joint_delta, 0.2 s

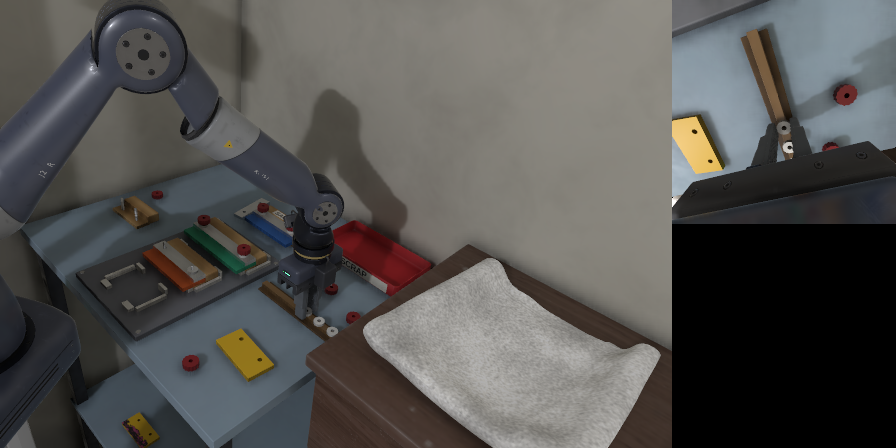R joints 60 52 78 0 50 -117, 317 -437 25, 0 0 -100, 84 -55 0, 19. Torso joints 531. Camera -380 -543 652, 84 9 -53, 17 -98 10

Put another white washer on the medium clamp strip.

R500496498500506500481
